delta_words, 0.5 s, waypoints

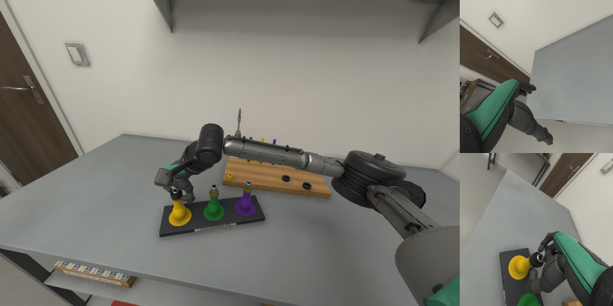R -130 334 307, -1 100 0, -87 -1 50, 26, tips 16 18 107, 16 75 108, 7 44 68, -10 41 61, -22 40 54. L -461 148 206, 0 100 0, 35 0 -94, 96, tips 15 12 123, 21 -106 124, 4 -106 125, -13 -107 122, -28 -104 102. Base. Head -20 23. Camera 435, 3 51 86, 100 -5 0

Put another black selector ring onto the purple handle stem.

R right 4 up 22 away 4 tipaway 0 open 1t500500500i500500500m499500506r500499503l500500504 L right 0 B500500500 E504502
